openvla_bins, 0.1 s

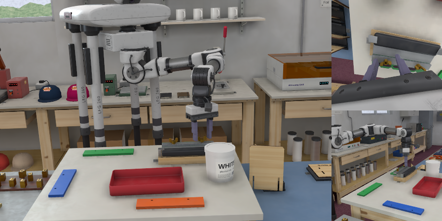R 135 95 1536, 3 96 26, -92 14 -38, 47. Camera 1422, -4 -96 -26

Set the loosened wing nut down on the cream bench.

128 129 131 128 128 128 110
